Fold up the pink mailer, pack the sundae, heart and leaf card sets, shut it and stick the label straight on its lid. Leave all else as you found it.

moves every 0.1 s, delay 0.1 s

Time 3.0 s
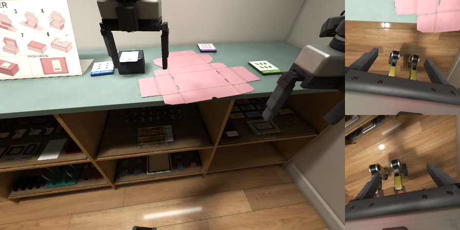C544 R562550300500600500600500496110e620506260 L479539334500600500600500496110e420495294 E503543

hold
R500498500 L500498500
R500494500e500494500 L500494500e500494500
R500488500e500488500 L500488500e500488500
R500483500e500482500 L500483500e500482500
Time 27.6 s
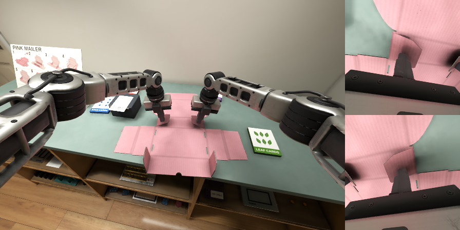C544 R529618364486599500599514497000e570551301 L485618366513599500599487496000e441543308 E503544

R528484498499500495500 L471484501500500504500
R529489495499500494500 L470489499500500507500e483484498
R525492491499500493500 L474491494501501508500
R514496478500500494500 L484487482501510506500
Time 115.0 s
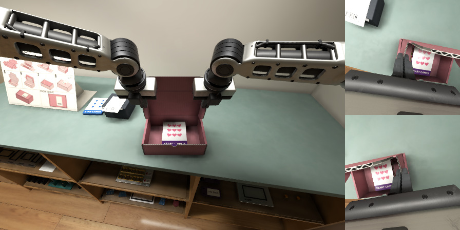C544 R527581346499591541600500500002e594525297 L474581346499591541600500503002e413506293 E500544

R498512488514508502500 L502512488514492498500
R499513487516503501500 L500514487515497499500
R500514487516501500500 L500515486516499500500
R501515487516500500500 L499516486516500500500
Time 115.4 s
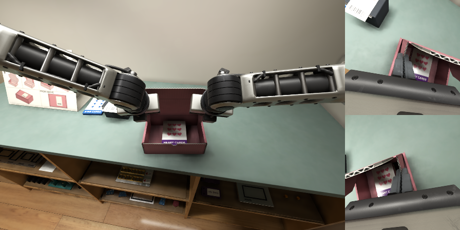C544 R526587341502576565599505491002e595529297 L475586340496576565599495512002e415508295 E500544

R501516488517499499500 L499517487516501500500e505525510
R501517489517498498500 L499518489517502501500e503538511
R501517490517498498500 L499518490517502501500e501548509
R501517491517499498500e490522504 L499518491517501501500e500552506
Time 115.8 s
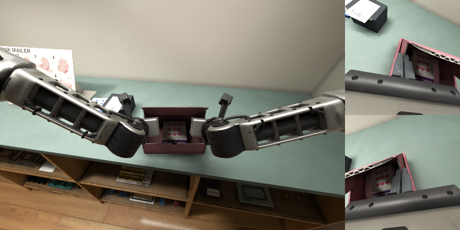C544 R526593336501559581600506495002e595536297 L475592336497558581599494508002e417518299 E500544

R500517492517499499500e488523504 L499518492517501501500e501552502
R500516494515499498500e489523502 L499517494515501502500e502546500
R500514496513499498500e493525498 L499515495513501502500e502539497
R500511498511499499500e497523496 L499512497511501501500e502530496
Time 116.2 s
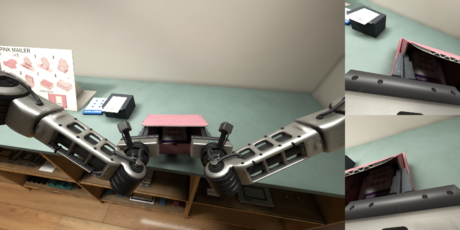C544 R527600333500534594600505498002e589549298 L474600332497534594600495505002e418543300 E500544

R500508498507499500500e499519495 L500509498508500500500e501521496
R500504499504500500500e501513495 L500505499504500500500e499514496
R500502499501500500513e503509495 L500503499501500500513e496509496
R500500500500499499500e504506496 L499502499500500501500e495507496
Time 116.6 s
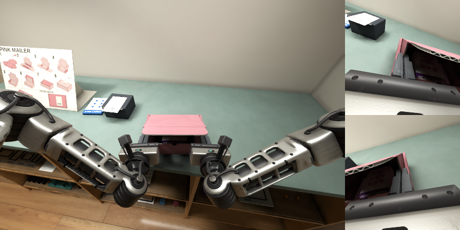C544 R527603332500527596600505499007e589555296 L474602332497527596600495504002e418549299 E500544

R500500499e505505495 L499500499500501502500e494506496
R500498494e505507494 L499497494e492507495
R501495487499500500485e506505494 L500495487499501501529e492511493
R506491481495499501500e513497493 L505491478498502502500e493515492
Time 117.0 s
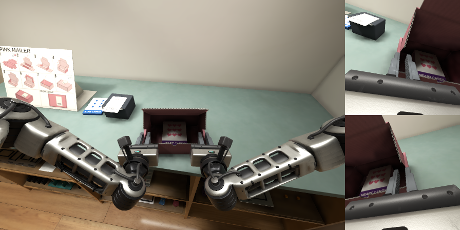C544 R527602331499527596600504500012e591557294 L474602330498527596600497503030e416552297 E500544

R514488482491497503500e526484489 L514487474498506505500e497516492
R527490496486494507500e548465475 L530486480499513511500e504514497
R537494512481492510500e562452457 L543486490499520516500e513503504
R537497522478491512500e557451447 L544483496499523519500
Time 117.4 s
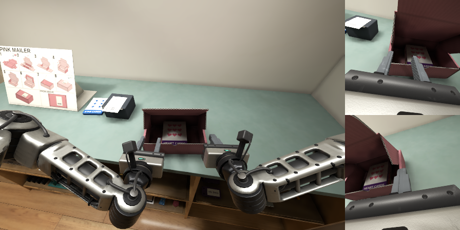C544 R535598327491542590599510505000e603550289 L483597321508530595599509489044e415558294 E501544

R530499525477490513500e541462450 L537479499500523519500
R520500525479490512500e522476467 L529479500500520516500
R508501524482491511500 L521481500499517513500
R501502523484492510500 L517483500499515512500
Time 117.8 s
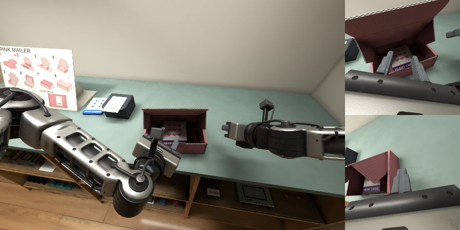C544 R547597338471565570595529512000e621534270 L498588321529536589585533459044e420548300 E501544

R499504521485493509500 L514484500500513511500
R499504517488495507500 L512487500500511509500
R500502514491497505500 L509490500499508507500
R500502510492497504500 L507492501499507505500
